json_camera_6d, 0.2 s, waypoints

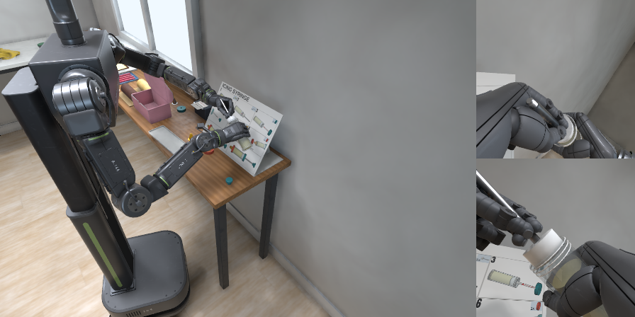R 15 -108 1099, 43 4 90, 78 -53 -34, 0, tips 13 30 102, 17 47 103, 4 35 98, -10 42 101, -23 55 91. L -42 -166 1076, 18 86 -48, -98 17 -7, 0, tips 14 -39 102, 20 -45 105, 5 -37 102, -9 -36 47, -18 -35 43. Base. Camera 1725, 0 -77 -64
{"right": {"position": [0.015, -0.108, 1.099], "rotation": [-0.462, -0.850, 0.253, 0.778, -0.525, -0.345], "gripper": 0.000, "thumb": [0.013, 0.030, 0.102], "index": [0.017, 0.047, 0.103], "middle": [0.004, 0.035, 0.098], "ring": [-0.010, 0.042, 0.101], "little": [-0.023, 0.055, 0.091]}, "left": {"position": [-0.042, -0.166, 1.076], "rotation": [-0.027, -0.482, -0.876, -0.983, 0.174, -0.066], "gripper": 0.000, "thumb": [0.014, -0.039, 0.102], "index": [0.020, -0.045, 0.105], "middle": [0.005, -0.037, 0.102], "ring": [-0.009, -0.036, 0.047], "little": [-0.018, -0.035, 0.043]}, "base": [0.000, 0.000, 0.000]}

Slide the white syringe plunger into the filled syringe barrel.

{"right": {"position": [0.015, -0.109, 1.099], "rotation": [-0.462, -0.849, 0.258, 0.777, -0.527, -0.344], "gripper": 0.000, "thumb": [0.013, 0.052, 0.093], "index": [0.017, 0.038, 0.101], "middle": [0.004, 0.034, 0.097], "ring": [-0.010, 0.040, 0.100], "little": [-0.022, 0.054, 0.091]}, "left": {"position": [-0.043, -0.169, 1.076], "rotation": [-0.025, -0.482, -0.876, -0.983, 0.172, -0.067], "gripper": 0.000, "thumb": [0.013, -0.047, 0.099], "index": [0.018, -0.038, 0.102], "middle": [0.004, -0.036, 0.101], "ring": [-0.009, -0.036, 0.046], "little": [-0.018, -0.035, 0.043]}, "base": [0.000, 0.000, 0.000]}
